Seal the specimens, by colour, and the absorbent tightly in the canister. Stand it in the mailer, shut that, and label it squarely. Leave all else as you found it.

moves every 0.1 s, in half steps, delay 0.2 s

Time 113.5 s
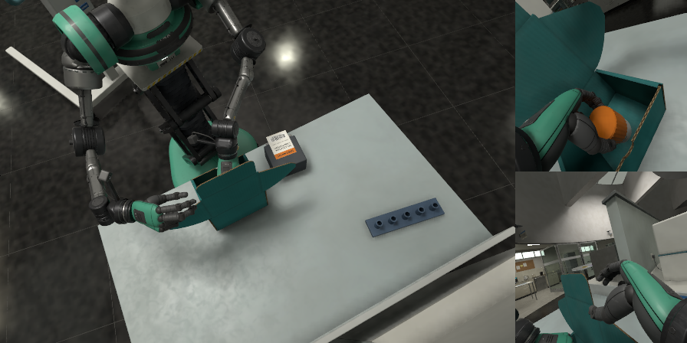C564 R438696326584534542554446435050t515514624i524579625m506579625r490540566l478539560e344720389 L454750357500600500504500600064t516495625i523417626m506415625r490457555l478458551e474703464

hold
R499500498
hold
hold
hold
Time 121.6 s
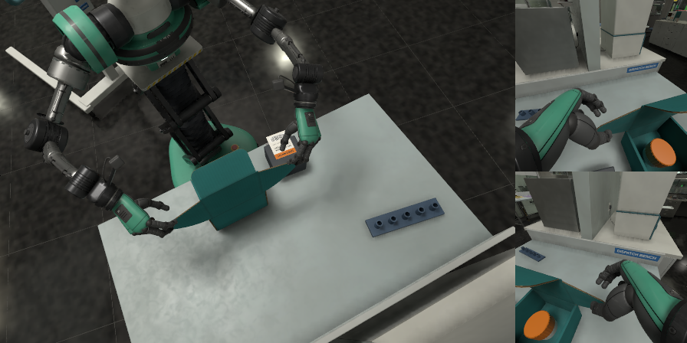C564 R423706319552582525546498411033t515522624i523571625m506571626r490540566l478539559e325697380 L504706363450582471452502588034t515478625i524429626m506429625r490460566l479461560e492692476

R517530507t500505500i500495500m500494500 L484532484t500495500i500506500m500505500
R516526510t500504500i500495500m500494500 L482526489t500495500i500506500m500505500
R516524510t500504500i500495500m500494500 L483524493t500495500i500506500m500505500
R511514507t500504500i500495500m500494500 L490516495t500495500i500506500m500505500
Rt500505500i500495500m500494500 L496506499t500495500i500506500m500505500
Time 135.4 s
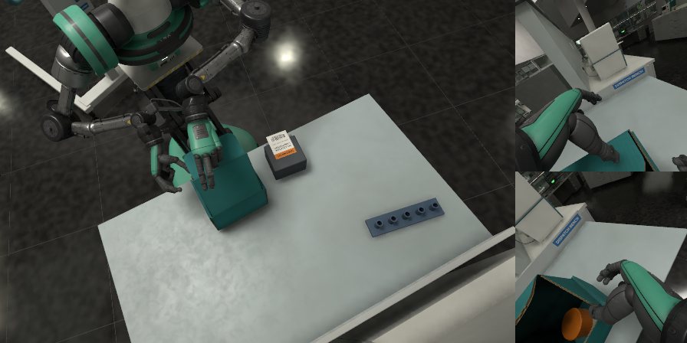C564 R420733357582549470451533420056t515511624i524582625m506583625r490543563l478540557e315721407 L446698348494592461462534586096t515512623i524394624m507393625r490459566l479461560e483676461

R493486422494446502500i500504500r500499501l500499501
R527494447488456502500t500499500e510408436
R542504461487462504500r500499501l501499501e532424431
R536506467487468506500r500499501e534446444
R525504468489474506500e527486468
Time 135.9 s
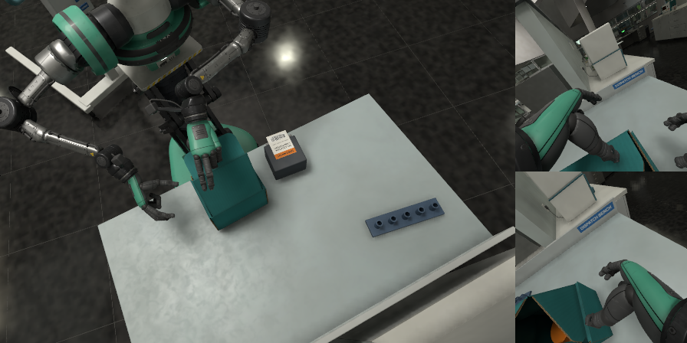C564 R417732340586551507491528404080t515499624i524594626m506594625r490541565l478540559e300689396 L446698347494592461462534586096t515512623i524394624m507393625r490459566l479461560e483676461

R523506473491478505500r500499501e524524484
R526504477491478505500e526540489
R529506478491476505500e530540488
R533506472489470506500e539546485
R541508463485462507500e556556479
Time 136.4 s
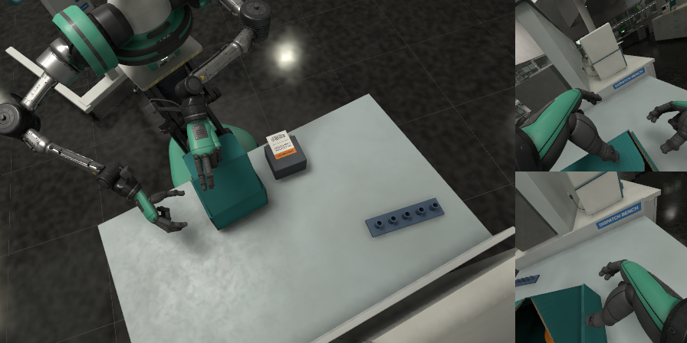C564 R423733333581555521512520403080t515499624i524594626m506594625r490540566l479539560e307687387 L446698347494592461462534586096t515512623i524394624m507393625r490459566l479461560e483676461

R548508459484456508500
R548510461480448509500
R548512465478442509500
R542516475476440510500
R536520488477440512500
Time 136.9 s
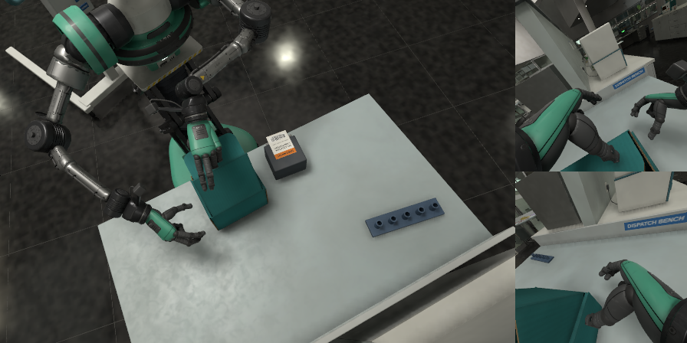C564 R433736324565564541547509412080t515499624i524594626m506594625r490540566l479539560e324701382 L446698347494592461462534586096t515512623i524394624m507393625r490459566l479461560e483676461

R513528519475440513500
R491532543476442510500
R483524537483462506500
R490508516494484502500
hold
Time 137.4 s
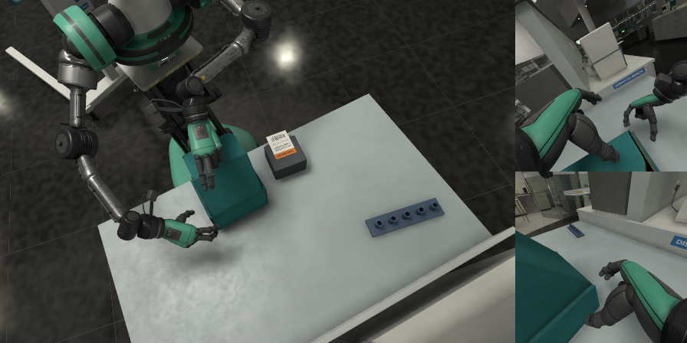C564 R437743327533578553585500447080t515499624i524594626m506594625r490540566l479539560e345705377 L446698347494592461462534586096t515512623i524394624m507393625r490459566l479461560e483676461

R500500500
hold
hold
hold
hold
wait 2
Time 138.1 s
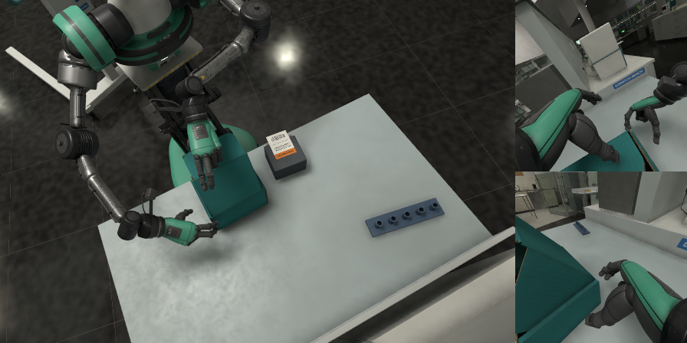C564 R436743328532579553586500449080t515499624i524594626m506594625r490540566l479539560e345705378 L446698347494592461462534586096t515512623i524394624m507393625r490459566l479461560e483676461

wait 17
R509514516 L495518510
R518526530 L492536520
R521530533 L492550520
R516520524 L496552514
R508512512 L499556503
R503504503 L504558492
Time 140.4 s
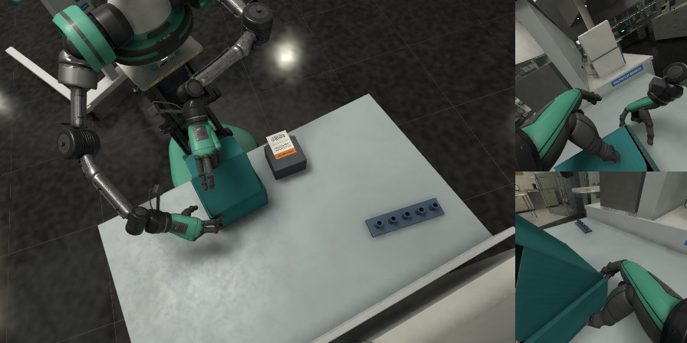C564 R439748333531579553586500449080t515499624i524594626m506594625r490540566l479539560e345707379 L444706351494592461462534586096t516513623i524394624m507393625r490459566l479461560e484679462

L508556485e494520500
L508556487t499496501e494520500
L506554494501502508500e498524507
L503552503501504516500t498495501e505530515
Ri500498500 L501548510501504523500t498495501e511530522
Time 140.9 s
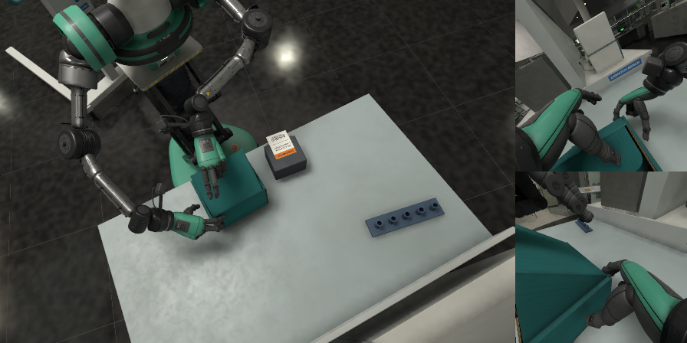C564 R440749334532579553586500449081t515499624i524595625m506594625r490540566l479539560e345708379 L445719349493592462462533586096t516515622i524394624m507393625r490459566l479461560e483686463

L498544513502506525500
L496538514502506527500t498496500
Ri500498500 L497536516504504526500
L497538516504504526500
L499536515504504526500t500497501r500501501
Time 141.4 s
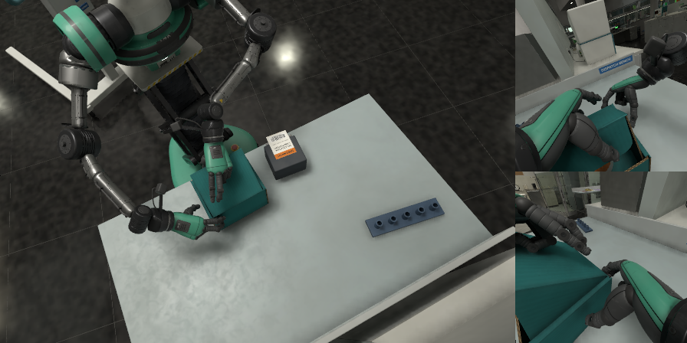C564 R440749334532579553586500449081t515499624i524595625m506594625r490540566l479539560e345708379 L444730352472590465460522589096t515510623i524394624m507393625r490459565l479461560e485693467

Ri500497501 L501528508504502518500
hold
R500500500i500496501 L504506499r499501502
hold
Ri500496500
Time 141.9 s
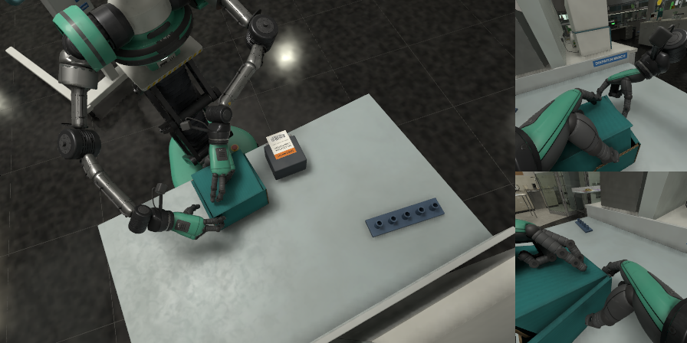C564 R440749334532579553586500449081t515499624i524596625m506594625r490540566l479539560e345708379 L442735355460586468460514590096t515512622i524394624m507393625r490460565l479461560e486697471

Ri500495500
hold
Ri500495501 Lr500501502
Lt501496501
Ri500494501 Lr500500503
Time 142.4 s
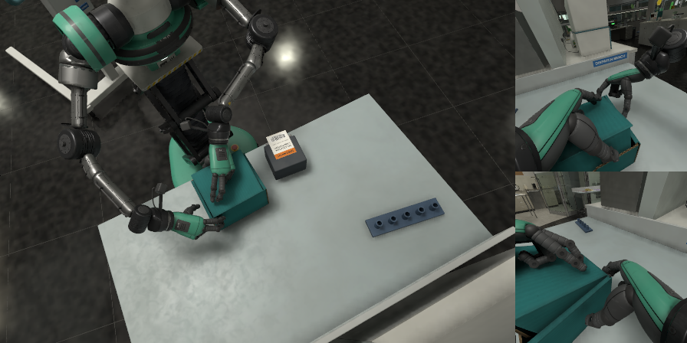C564 R440749334532579553586500449081t515499624i524595625m506594625r490540566l479539560e345708379 L442735355460586468460515590096t515511622i524394624m507393625r490460565l479461560e486697471

hold
hold
hold
Ri501494501
hold
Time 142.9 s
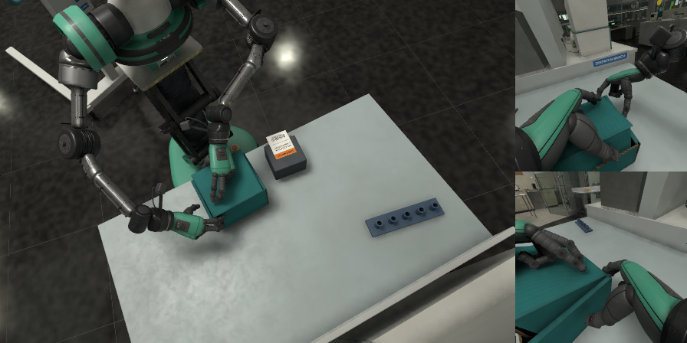C564 R440749334532579553586500449081t515499624i523595625m506594625r490540566l479539560e345708379 L442735355460586468460515590096t515511623i524394624m507393625r490460566l479461560e486697471

R491486486t500506500i500498500m500494500 L499496511
R477462463t500512500i500499500m500488500 L493484530502498499500
R469442445498498501500t500512500m500488500 L493470549503494491500
R467438444t500511500m500488500 L499460561506490481500t500503500r500500499e526476521
R474452458500498500500t500510500m500488500 L503460566507488477500t500504500e527468518
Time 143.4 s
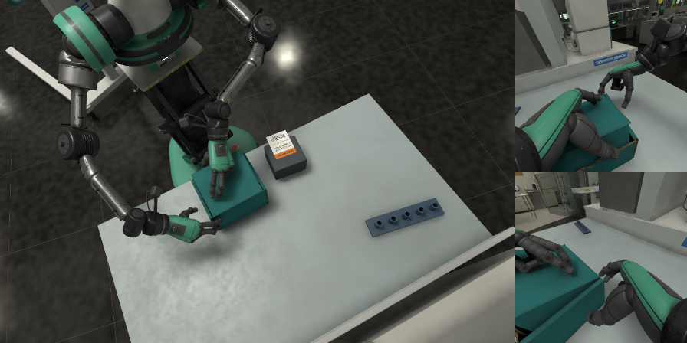C564 R437744329532579553586500449068t515507625i524594625m506586625r490540566l479539560e345707378 L441734359461587469459514590096t516508623i524394624m507393625r490460568l479461560e488697473

R487476479t500510500m500488500 L503468566508490474500t500504500r500500498
Rt500509500m500495500 L499494555506492481500
Rt500508500m500495500 L495520535503496491500
Rt501506499i500493501m500495499r500501499l500500499 L491540524
Rt500499500i500497500m500497500r500501500l500499500 L489544518
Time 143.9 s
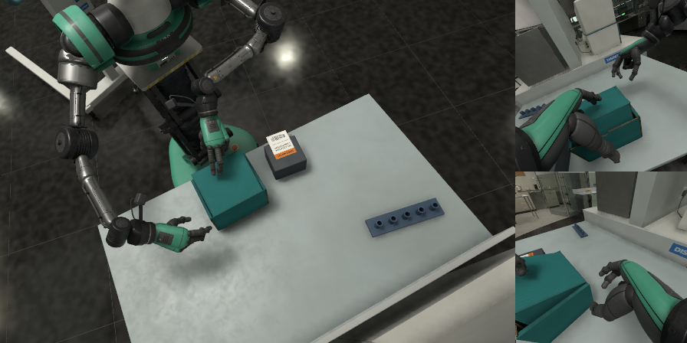C564 R433736322531579554587500450045t515522625i524594625m506571625r490540566l479539560e348701375 L442728374480593470454518587096t515512623i524394624m507393625r490460566l479461560e493692478

Rt500501500i500493500l500500501 L490542514
Ri500490499l500500501 L492538509m499503501
Ri500489500 L496534506
Ri500488500r500499500 L497530505m500505501
Ri500488500 L497522505e498504501
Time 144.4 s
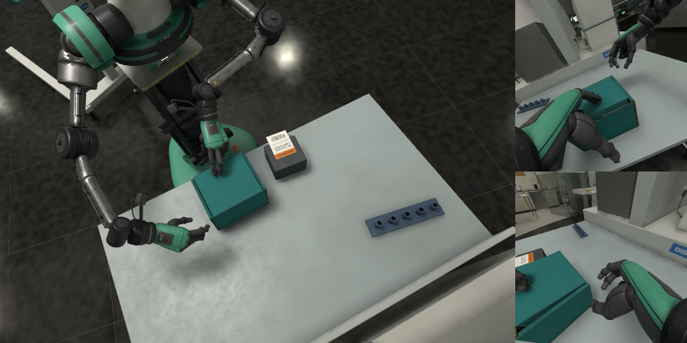C564 R433736322531579553587500450034t515525624i524583625m506567625r490541566l479539560e348701375 L440738378481594470454518587096t516512623i524394624m506391625r490460566l479461560e493698480

Rt500503499i500497500m500498499 L499510503m500505501
Rt501518495i499495499m500492497r500500498l500500498
Rt500499500i500497500m500501500r500501500l500500499 Lm499505501
Rt500501500i500496500m500499500 Lt499497501i500501500
Rt499491502i500497500m500505501r500500501 L500484500t499492501i500506501m499509500
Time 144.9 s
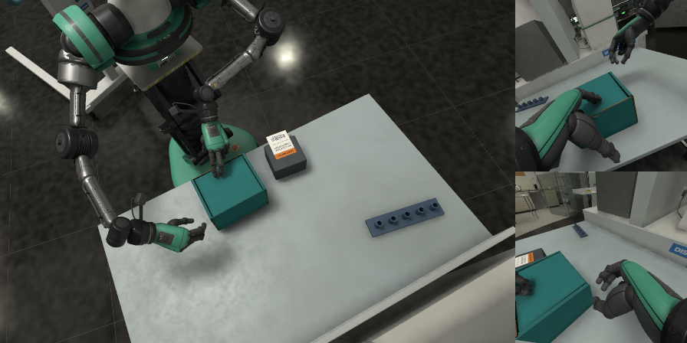C564 R433736322531579553587500450016t516535622i523571625m506563624r490540565l478539559e348701375 L440742378481594470454518587096t516512623i524394624m507392625r490460566l479461560e492699481

Ri500498500m500502501 L500456500t499487501i500511501m500514500
Rl501500501 L523444513496500495500t500488500i500514500m500512500
L560456535487498487500t500489500i500512500m500512500e539478554
L587476553477496480500t500488500i500511500m500512500e546488588
L592490562469496477500t500485500i500513500m500512500e541500606
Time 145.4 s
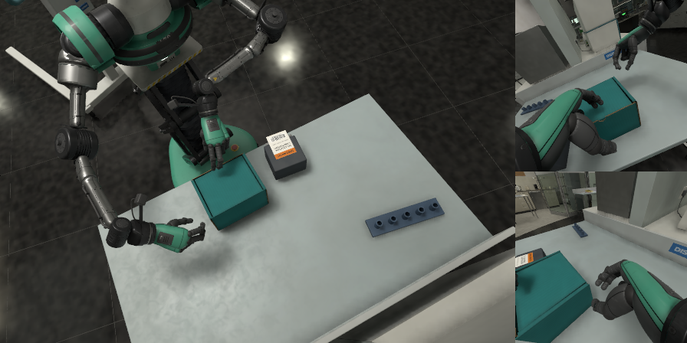C564 R433736322531579554587500450025t515527624i524567625m506567625r490540566l479539560e348701375 L443734380483593469454521586076t515498624i524409625m506406625r490460566l479461560e494697482

L590500567468496475500t500487500i500512500m500512500e533508618
L586508570468496473500t500490500i500512500m500512500e519510620
L581516574465496471500t500491500i500511500m500512500e507512622
L575524581462496468500t500493500i500505500m500505500
L568534585460494467500t500497500i500504500m500505500
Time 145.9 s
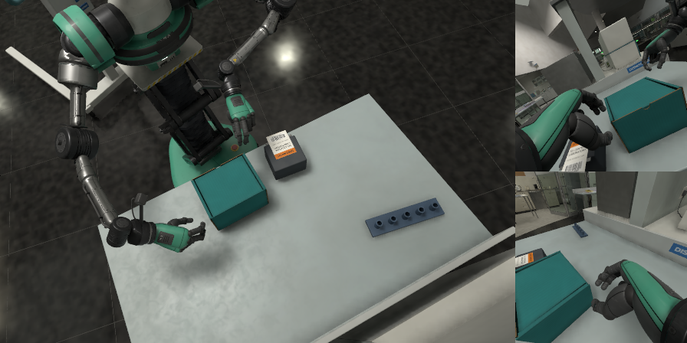C564 R433736322531579553587500450025t515527624i524567625m506567626r490540566l479539560e348701375 L467732396505583444459553575038t515480624i524427625m506426625r490460566l479461560e503696509

L564538586459494465500t500501500i500501500m500501500e477514596
L563542589459494465500t501491498i499506499m500506499r500499499l500500499e479506576
L562542587459496465500t500498500i500501500m500501500r500499500l500501500e482504554
L543534566468498475500t501492498i500504499m500504499r500500499l500500499
L519516532t500503501i500498501m500499501r500500501l500500501
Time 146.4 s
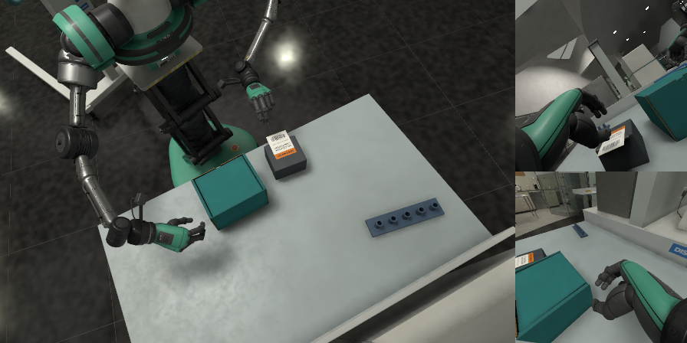C564 R433736322531579553587500450025t515527624i524567625m506567626r490540566l479539560e348701375 L486740417529553421477584548023t515472624i523435625m506434625r490460566l479461559e499699536

hold
hold
L500502500i500499500m500499500
hold
L501508497
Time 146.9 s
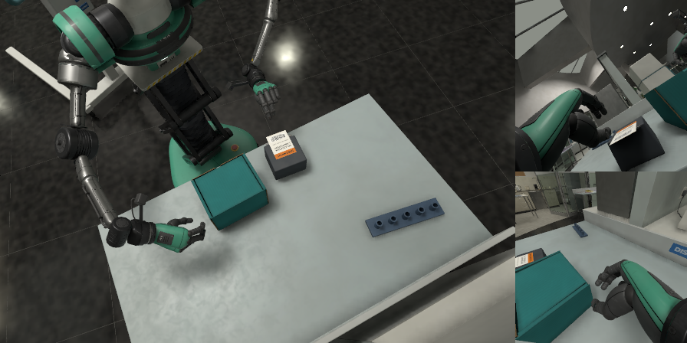C564 R433736322531579553587500450025t515527624i524567625m506567626r490540566l479539560e348701375 L490742423533542416484591539025t515473625i523433626m506433626r490460567l478461560e498700540

L503534489
L505558477499502498500
L508560468
L512546460
L515526457
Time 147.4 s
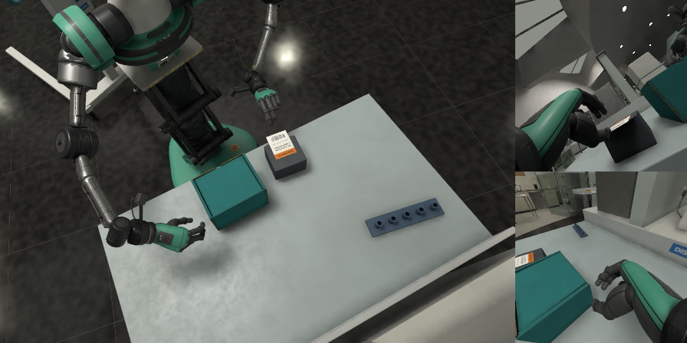C564 R433736322531579553587500450025t515527624i524567625m506567626r490540566l479539560e348701375 L491751420533542415485591539026t515473625i523433626m506433625r490460567l478461560e497704536

L515512461
L511502475
hold
hold
hold
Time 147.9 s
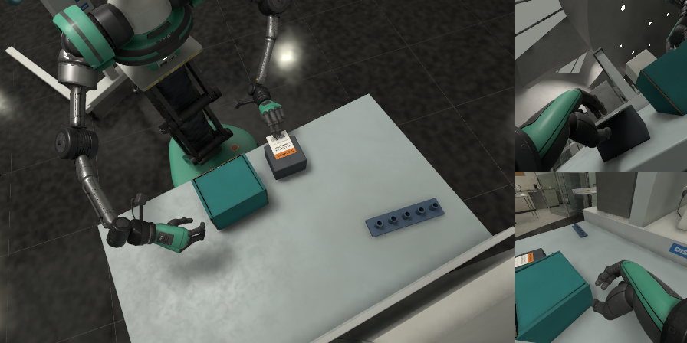C564 R433736322531579553587500450025t515527624i524567625m506567626r490540566l479539560e348701375 L494756411533542415485591539026t515473625i523433626m506433625r490460567l478461560e496709527

hold
Rt500503500i500497500m500496500 Lt500495500i500504500m500504500
Rt500504500i500496500m500495500 Lt500494500i500506500m500505500
Rt500504500i500496500m500494500 Lt500494500i500506500m500505500
Rt500504500i500495500m500494499 Lt500495500i500506500m500505500
Ri500495500 Lt500495500i500506500m500505500
Rt500503500i500496500m500498500 Lt500495500i500506500m500506500
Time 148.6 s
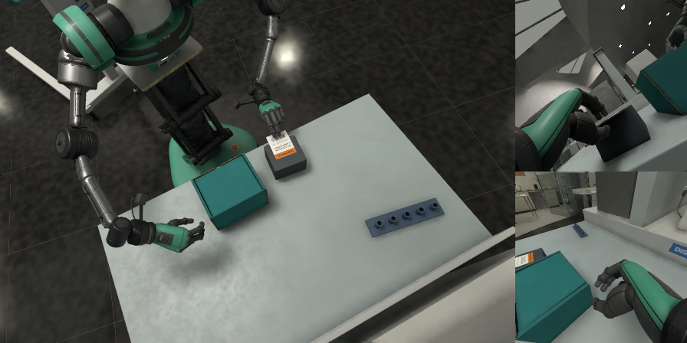C564 R433736322531579553587500450018t515530624i524563625m506562626r490540566l479539560e348701375 L494756411533542416485591539015t515468625i523438626m506437625r490460567l478461560e496709527

Rt500503500 Lt500495500i500507500m500506500
Ri500498499m500499499l500500499 Lt500495500i500506500m500506500
Rt501509497i499495498m500495498r500500497l500500498 Lt500494500i500502499m500505500
Rt500501500i500499500m500499500r499500500l499500500 Lt500494498i499505498m500503498r500500499l501500499
Rt501507498i499498499m500497499r500500499l500500499 Lt501485494i498509496m499506496r500500497l501500497
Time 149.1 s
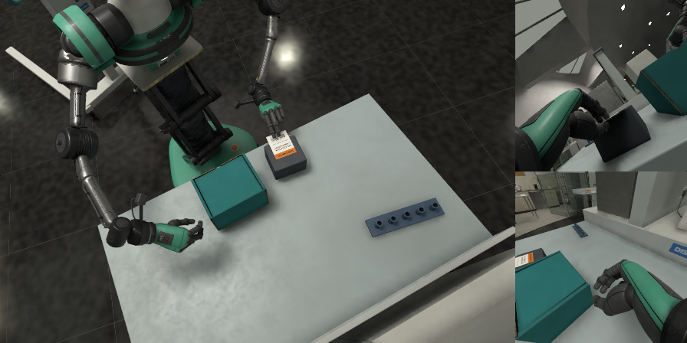C564 R433736322531579553587500450008t515535624i524558625m506558625r490540566l479539560e348701375 L494755411533542416485591539002t515462625i524446627m506445626r490460567l478461560e496709527

Rt501512496i499495499m500495498r500500497l501501498 Lt502478490i497511495m499509494
R501498502498504501500t500497501i501502501m500502501r500500501l501500501 L500500500t502477490i497510495r500500497l501500497
R506490513489522504500t500499501i500501501m500501501r500500501l500500501 L500492500i498510495r500500497l501500497
R511480526480538504500t499493503i501503501m500504502r500500502l500500502 L500482500t502480491i498510495r500500497
R520468542476548504500r500500501l500500501e402480516 L500468500i498510495r500500497l500500498
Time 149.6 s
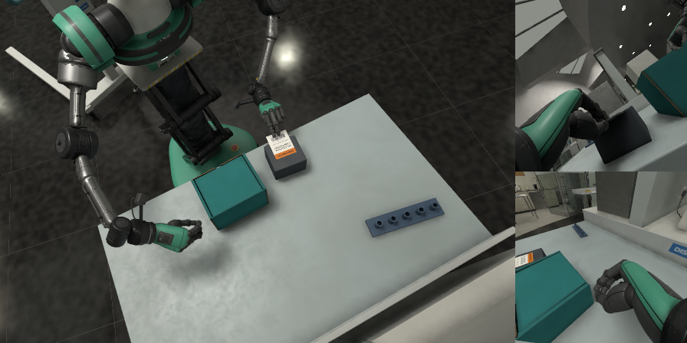C564 R433736322531579553586500449000t516543622i523555624m506554623r490540564l479539558e348701375 L494755411533541415485591539000t515460624i523449626m506448625r490460564l479461557e496709527

R527458550474552504500e423468511 L499456498i497509496r500500497l500500498
R535454556475550502500t500498500e455474504 L502446499t503480492i498506497l500500498
R538454553477544501500 L503442501i498506497r500499497l500499498e514468516
R528468535485530501500 L497436509
R513482513493514498500 L492428513
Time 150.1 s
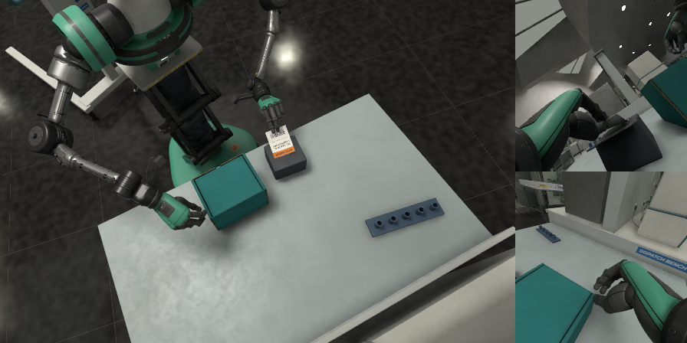C564 R438729331542589520560490420006t515536625i524557625m506557625r490540566l479539560e328697378 L494746411533542416485591539000t514460624i523451625m506448624r490460559l479461553e497705530

L475434489500498500500i499506496r500499499l500499499
L454440450500496500500
R499500496 L441446423500494500500e501530428
L441450416500494500500i497510496r499499499l500499499e497532415
L439454417500494500500e490532406
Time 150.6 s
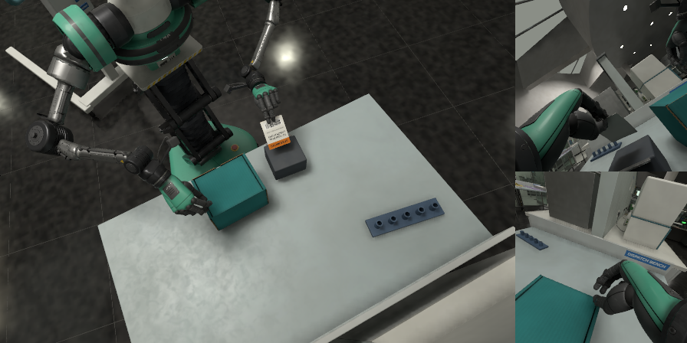C564 R442725335544589508549484414007t515536624i524557625m506557625r490540566l479539560e328698379 L489730408534542416484591539000t515458624i524449625m506447625r490459557l478459551e499701532

L437458418500494500500e480532401
L431474418500494500500e468534397
L428490416500494500500e457536396
L427502414500494500500e447532396
L431504413500494500500t503483493i498511495r500499500e439526398
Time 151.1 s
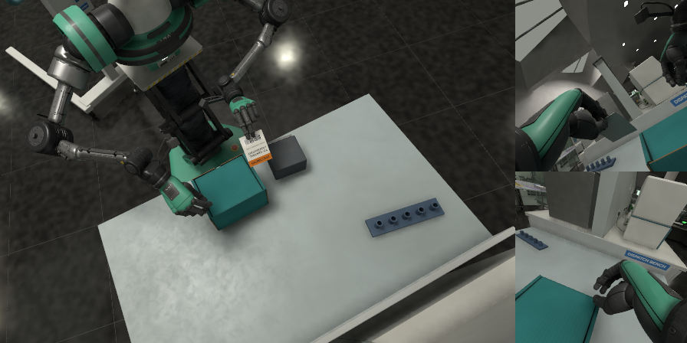C564 R442725335544589508549484414007t515536624i524557625m506557625r490540566l479539560e329698378 L473719387539542418482591538000t515457623i523448626m506447625r490458556l478458551e496710507

L433500411500494500500e433518400
L436500414500494500500e429512406
L455500441500496500500e448504437
L481498475
hold
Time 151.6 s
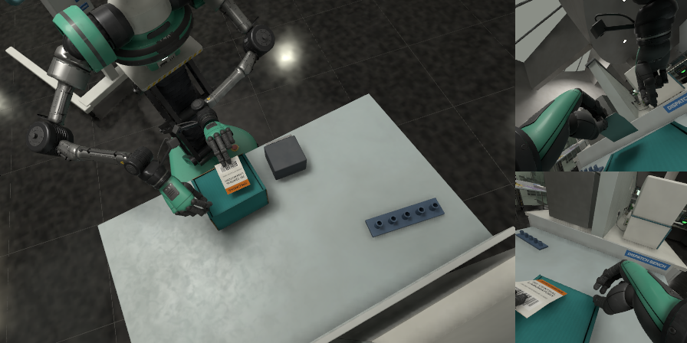C564 R442725335544589509549484414007t515536624i524557625m506557625r490540566l479539560e329698378 L456719364544543421480590537000t515458624i524448625m506447625r490457556l478458550e480716481

hold
hold
hold
hold
hold
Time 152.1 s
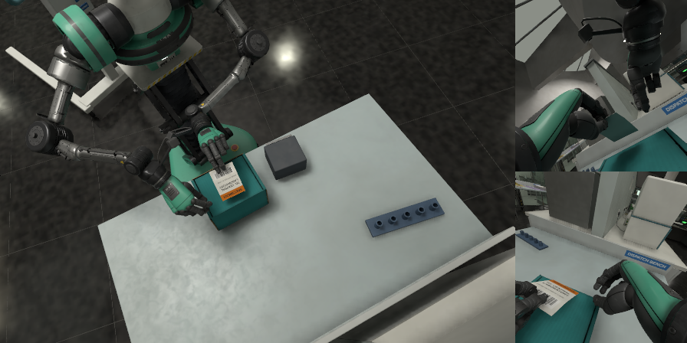C564 R442725335544589509549484414007t515536624i524557625m506557625r490540566l479539560e329698379 L453719361544543421479590537000t515458624i524448625m506447625r490457556l478458550e477716478

R501498502
hold
hold
hold
L499524498t502485494i497509496m499507496
L497548499t502489495i498508497m499506497
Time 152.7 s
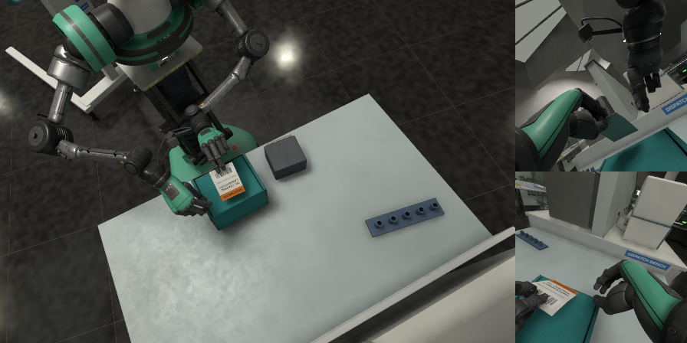C564 R442725335544589509549484414007t515536624i524557625m506557625r490540566l479539560e329698378 L453719361544543421479590537000t515458624i524448625m506447625r490457556l478458550e477716478

L494558506t502491497i498507498m499505498
L490550516t502493497i498506498m500504498
L490544520t502493498
L491538518t502494498i499505498e494510506
L493522511m500503499e498504501
